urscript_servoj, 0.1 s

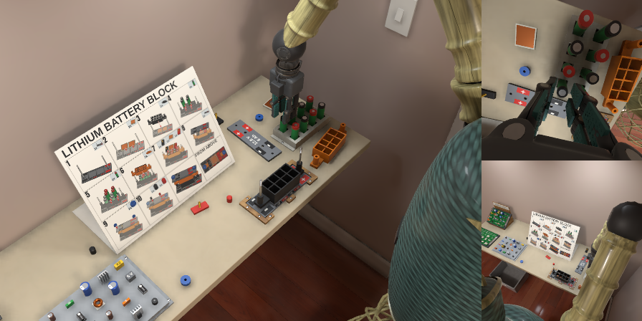R joints 148 14 -9 123 -18 -24 110, 591 -364 944, -1 0 -100, -94 33 1, 28. Torso joints 643. Camera 238 683 1964, 28 -60 -75, -91 -42 0
servoj([2.5909, 0.2479, -0.1610, 2.1513, -0.3063, -0.4250, 1.9203])
rq_move(191)
set_torso([0.643])

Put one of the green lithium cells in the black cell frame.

servoj([2.5757, 0.2467, -0.1607, 2.1512, -0.3047, -0.4087, 1.9195])
